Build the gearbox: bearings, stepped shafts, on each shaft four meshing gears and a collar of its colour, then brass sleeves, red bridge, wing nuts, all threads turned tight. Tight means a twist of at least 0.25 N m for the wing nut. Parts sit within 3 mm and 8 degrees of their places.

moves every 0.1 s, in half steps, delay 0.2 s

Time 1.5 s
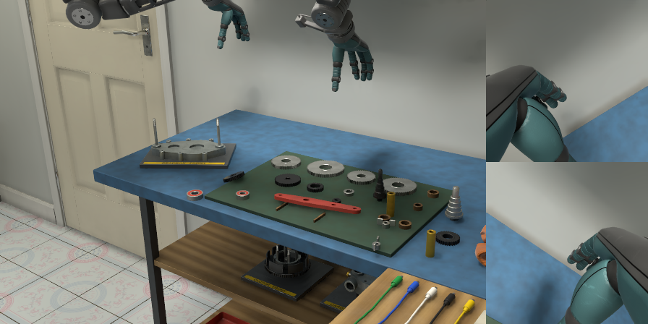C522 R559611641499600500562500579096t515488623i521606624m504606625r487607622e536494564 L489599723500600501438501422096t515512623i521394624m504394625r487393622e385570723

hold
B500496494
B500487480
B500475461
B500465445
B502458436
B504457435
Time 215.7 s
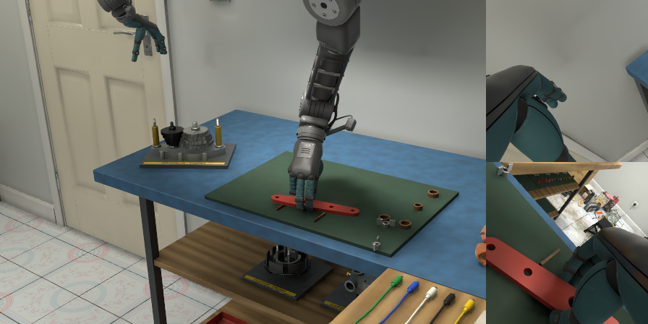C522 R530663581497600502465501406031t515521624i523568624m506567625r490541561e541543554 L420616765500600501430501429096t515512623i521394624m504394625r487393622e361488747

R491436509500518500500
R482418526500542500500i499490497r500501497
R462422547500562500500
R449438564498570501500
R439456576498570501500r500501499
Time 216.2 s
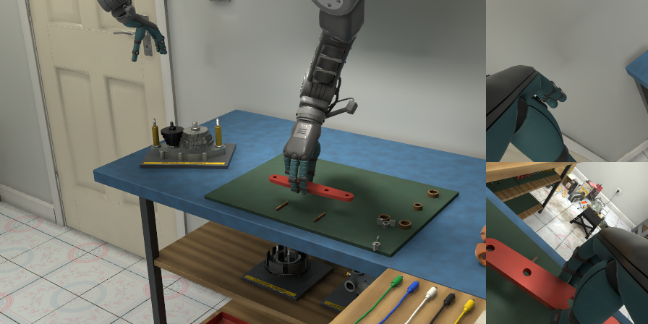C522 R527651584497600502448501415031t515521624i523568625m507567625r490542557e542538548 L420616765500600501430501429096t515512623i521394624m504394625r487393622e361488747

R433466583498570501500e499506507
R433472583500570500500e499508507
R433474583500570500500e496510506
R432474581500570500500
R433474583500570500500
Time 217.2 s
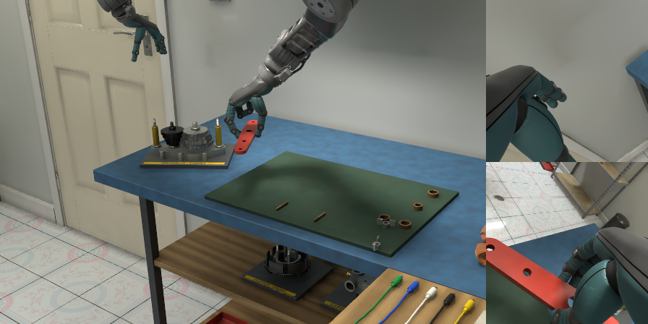C522 R495634624500600501402500520031t515521624i523568625m507567625r490543556e540541547 L420616765500600501430501429096t515512623i521394624m504394625r487393622e361488747

R434474585500570500500
R431472584502570499500
R431474584502570499500
R431474584502570499500
R433474587502572499500
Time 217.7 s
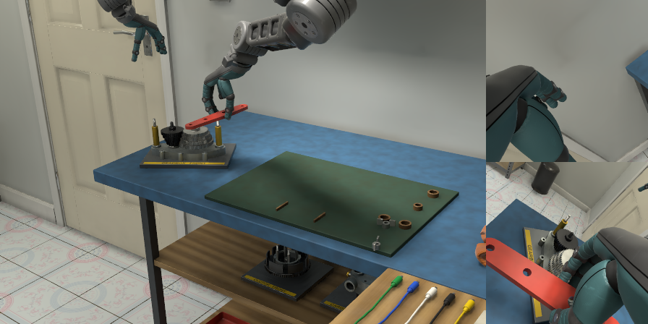C522 R478627645500600500431500572031t515521624i523568625m507567625r490543556e534551551 L420616765500600501430501429096t515512623i521394624m504394625r487393622e361488747

R435480586502572499500
R432492585502572499500
R442516574504566498500t500527492m499483493
R459544553504558498500
R479564526501540497500
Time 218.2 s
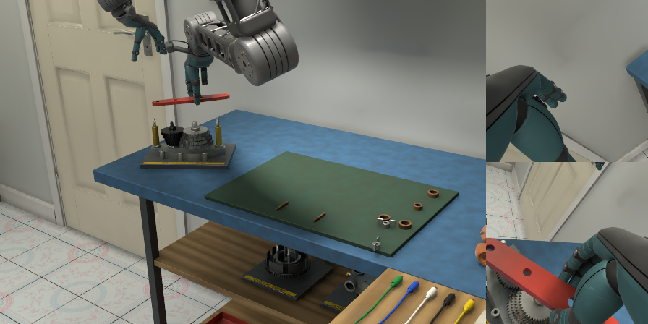C522 R461623666498600500485499599031t515521624i523568625m507567625r490543556e508572558 L420616765500600501430501429096t515512623i521394624m504394625r487393622e361488747

R491564509501520497500
R499548503
R500524500
hold
R498498501500500500500
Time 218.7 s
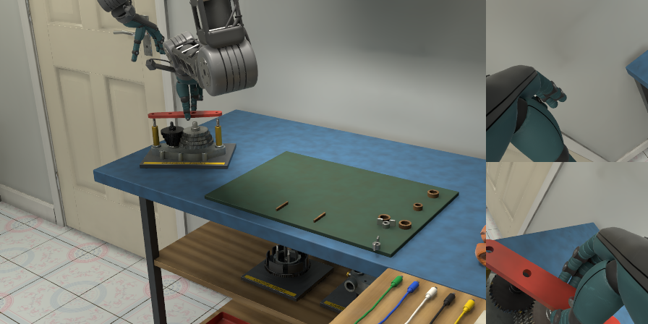C522 R457636671499600502509498600031t514521624i523567625m507567625r490543556e490579562 L420616765500600501430501429096t515512623i521394624m504394625r487393622e361488747

hold
hold
R500500500501502502500
R501502502504504503500
R501508502
R503514501500502500500
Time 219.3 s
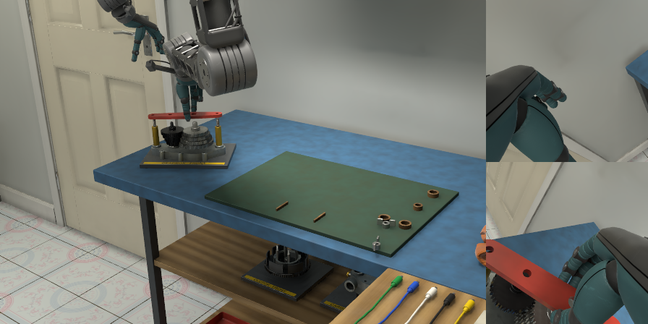C522 R457636671499600502509498600031t514521624i523567625m507567625r490543556e489579562 L420616765500600501430501429096t515512623i521394624m504394625r487393622e361488747

R500516500
R500516500
R500514500
R500514500
R500516500t502527492i500491498
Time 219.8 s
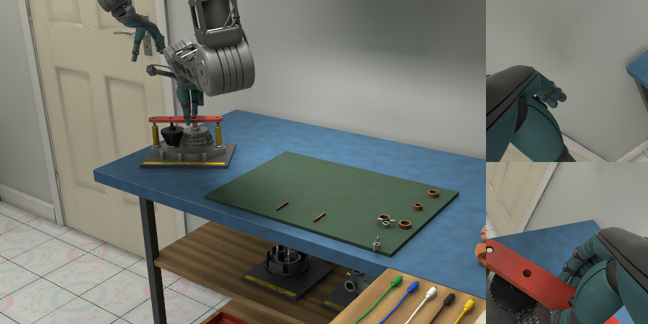C522 R457639672498600503511498599031t514521624i523567625m507567625r490543556e488579562 L420616765500600501430501429096t515512623i521394624m504394625r487393622e361488747

R500514500
R500510500
hold
hold
hold
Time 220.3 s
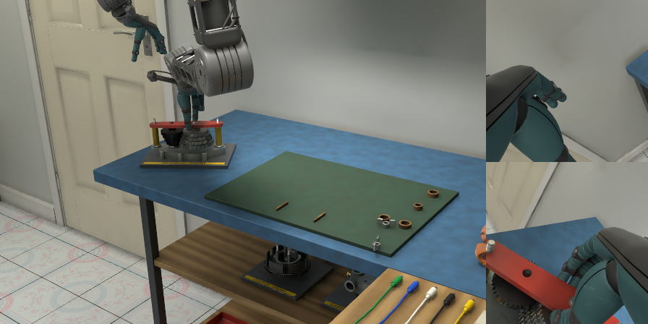C522 R457643672498600503511498599031t514521624i524567625m507567625r490543556e488579562 L420616765500600501430501429096t515512623i521394624m504394625r487393622e361488747

Rt501514497i499495499m499491497
Rt500499500i500499500m500499500
Rt500498500i500502500m500502500
Rt500496500i500504500m500504500
Rt500493500i500510500m500511500r500499502
Rr500499505
Rt501498500m500506499r500499505
Rt501501500r500499506
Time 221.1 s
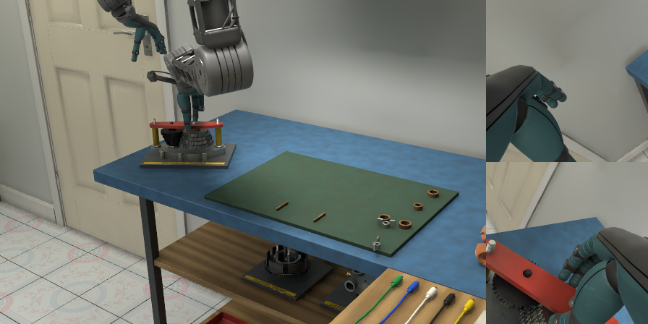C522 R457643672498600503511498599045t514515624i524575625m506575626r490542557e488579562 L420616765500600501430501429096t515512623i521394624m504394625r487393622e361488747

Rt501502500r500499505
Rr500499504
R500484500e511500499
R500456500r500500501
R511432486500510500500r500500501
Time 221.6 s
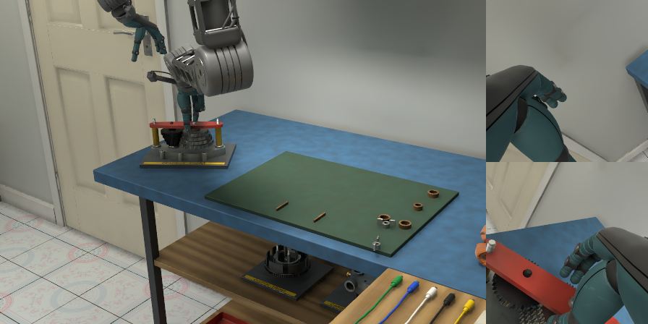C522 R457643672498600503511498599048t515515624i524578625m506579625r490540565e488579562 L420616765500600501430501429096t515512623i521394624m504394625r487393622e361488747

R528424460500524500500
R548442429500538500500
R564474406499544498500
R573502392499546498500e499458399
R576516389499546498500e505450403
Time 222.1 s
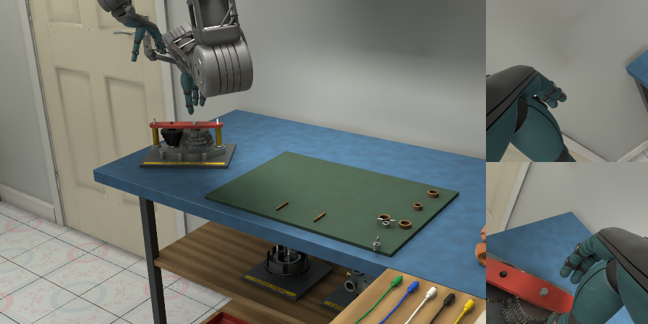C522 R464628662498600503529497596048t515515624i524578625m506579625r490540566e488577553 L420616765500600501430501429096t515512623i521394624m504394625r487393622e361488747

R577520391499546498500e506446411
R575520391497546499500e505444418
R575520391497546499500e507442426
R577520391499546498500e510440433
R577520391499546498500
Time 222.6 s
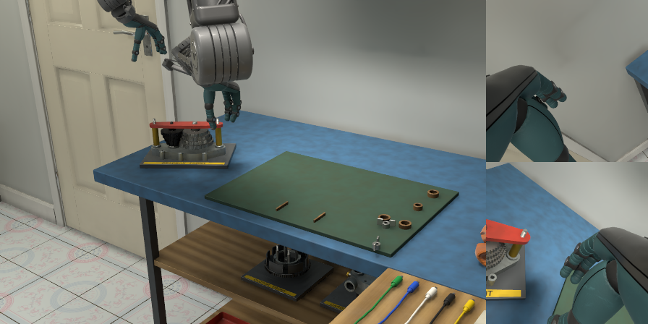C522 R483632635500600502564499577048t515515624i524578625m506579625r490540566e489564529 L420616765500600501430501429096t515512623i521394624m504394625r487393622e361488747

R577520391500546500500
R577520391500546500500
R575518391499546498500
R575518391497546499500e525446468
R575520391497546499500e530448475
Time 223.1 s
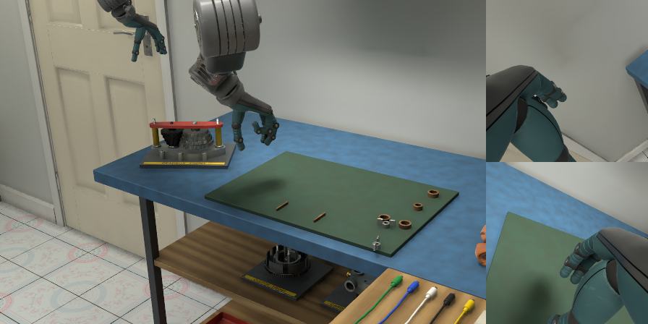C522 R502637607500600502589499546048t515515624i524578625m506579625r490540566e492549514 L420616765500600501430501429096t515512623i521394624m504394625r487393622e361488747

R577520392497546499500
R575518391500546500500
R575518391500546500500
R577518391497544499500e531458490
R576518393497544499500
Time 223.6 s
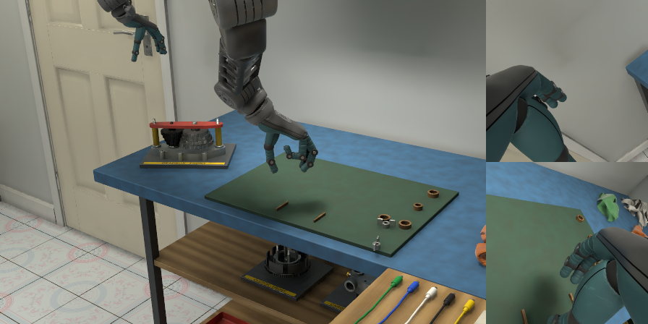C522 R521641580500600502600500507048t515515624i524578625m506579625r490540566e498536508 L420616765500600501430501429096t515512623i521394624m504394625r487393622e361488747

R576518393500546500500
R573520392500546500500
R575520391498546501500
R576518393498544501500e521484503
R574518394498544501500e520488504
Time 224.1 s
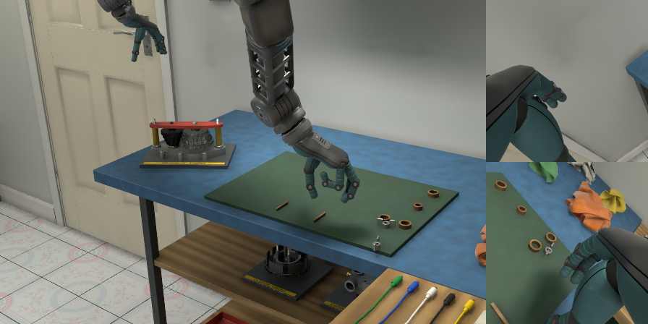C522 R540646552500600501595500468048t515515624i524578625m506579625r490540566e505526506 L420616765500600501430501429096t515512623i521394624m504394625r487393622e361488747

R561524414500538500500
R538534444500526500500
R515534475498514501500
R504520494
R502506499
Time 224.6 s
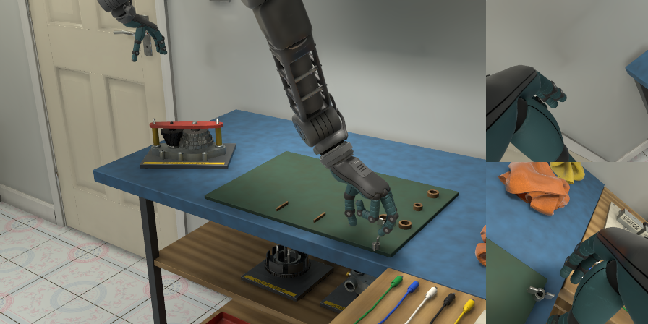C522 R554653531500600501580501441048t515515624i524578625m506579625r490540566e507527507 L420616765500600501430501429096t515512623i521394624m504394625r487393622e361488747

R502500499499500498500
hold
R498500501
R501502502t500505500i500495500m500496500
R513512509500502500500
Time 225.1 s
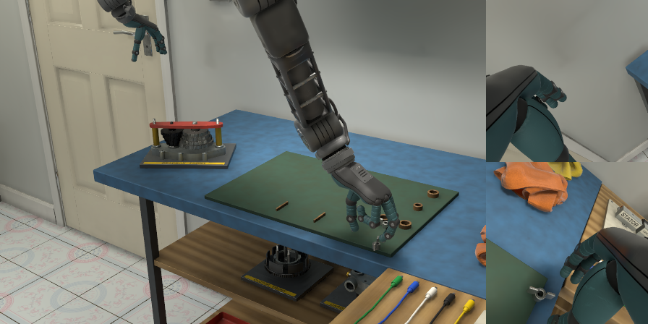C522 R555654531500600500580500439048t515515624i524578625m506579625r490540566e505530507 L420616765500600501430501429096t515512623i521394624m504394625r487393622e361488747

R525524519497504499500m500496500
R523530520t500504500i500496500m500496500
R510530511t500504500i500496500m500496500
R502530499m500496500
R499528498t500501500i500499500m500500501
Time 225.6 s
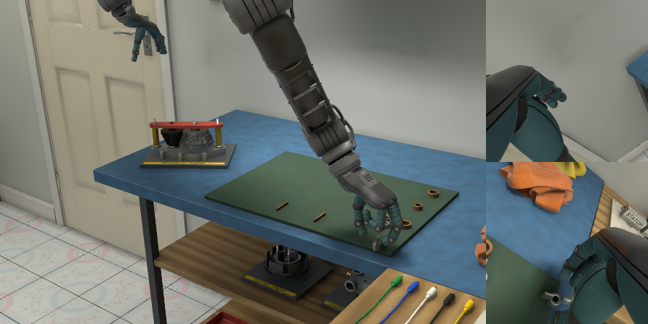C522 R558659534500600499578499438037t515521624i524572625m506573625r490540566e503537510 L420616765500600501430501429096t515512623i521394624m504394625r487393622e361488747

R500518500t500510498i499495499m500496499r500500498
Rt500504500i500498500m500498500r500500499
Rt502515497i499494499m500493498r500500498
R501504497t503525493i499490498m499490497r500500497
Rt501500501i500502501m500502501r500500501
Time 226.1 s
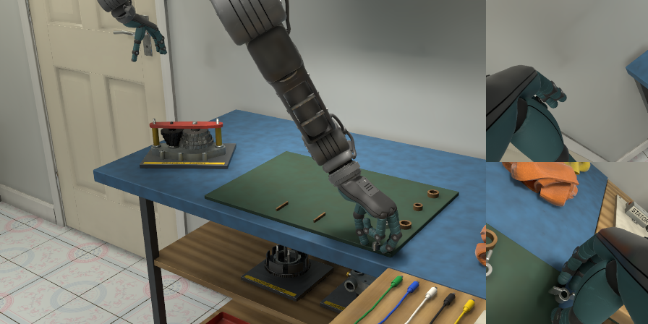C522 R558663534500600499579499438029t514524624i523567625m506568625r490540565e501542512 L420616765500600501430501429096t515512623i521394624m504394625r487393622e361488747

Rt500498502i501499501m500499502
R500496500t500494502i501504501m501503502
R496496502t500505499i500497499m500495499r500500499
Rt501515495i499492498m500491497r500500497
Rt501517495i499491498m499491497
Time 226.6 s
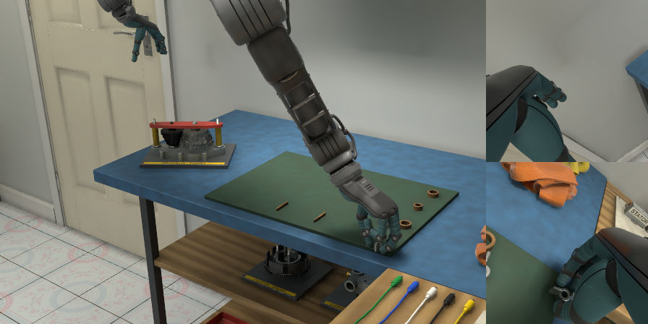C522 R558663534501600499579499438017t515532624i524564625m506565625r490540565e501542512 L420616765500600501430501429096t515512623i521394624m504394625r487393622e361488747

Rt501510497i499494499m500494498r500500497
Rt500506498i499496499m500496498r500500497
hold
Rt500507498i500495499m500495499r500501497
hold
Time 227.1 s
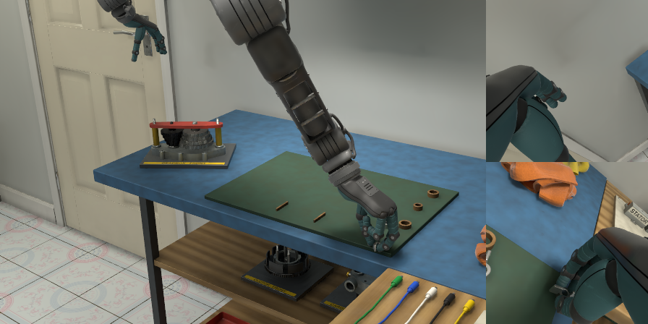C522 R558663534501600499579499438008t516538622i523561625m506561624r490540561e501542512 L420616765500600501430501429096t515512623i521394624m504394625r487393622e361488747

hold
Rt501509497i499495498m499495498r500501498
hold
hold
R497470504500490500500t501510497i499495499m500495498r500501499
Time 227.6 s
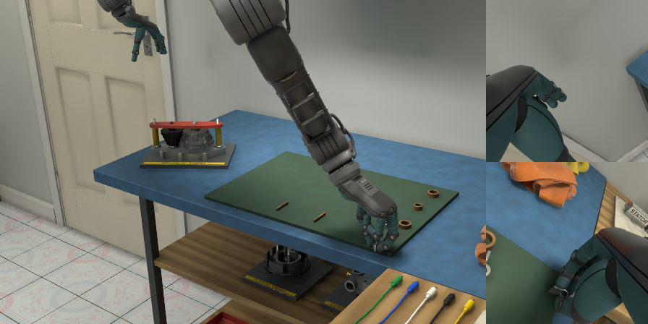C522 R558663534501600499579499438008t515537623i524559624m506560625r490542557e501542512 L420616765500600501430501429096t515512623i521394624m504394625r487393622e361488747

R490442511500476500500e531428472
R468436535500454500500e535418472
R442454565501436502500t501512496i499493498m500493498e529434482
R423472585501426502500t501514495i499492497m500492497e515456489
R422480588500424500500t501515494e509476496
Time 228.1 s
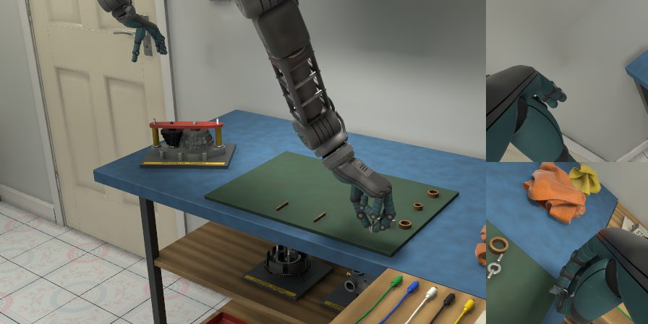C522 R554653539501600499590498457007t516538623i523560625m506560625r490543556e506531508 L420616764500600501430501429096t515512623i521394624m504394625r487393622e361488747

R423484585500426500500t501516494i498491497m500491496
R421484586500426500500
R421484586501426502500
R424484587501424502500
R424484587501424502500
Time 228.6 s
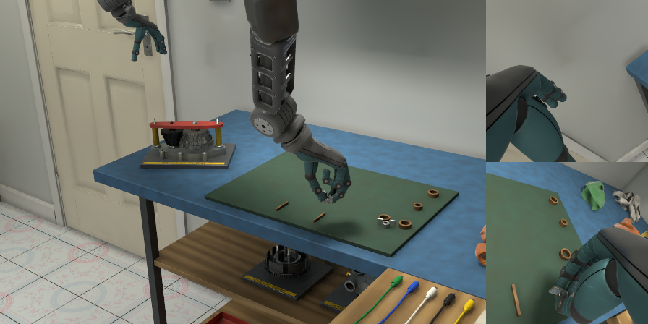C522 R537648558501600499599499514007t516538623i523559625m507560625r490543556e508524506 L420616765500600501430501429096t515512623i521394624m504394625r487393622e361488747

R424484587500424500500
R424486587500426500500
R424486587500426500500
R424484587501426502500
R423484585501426502500
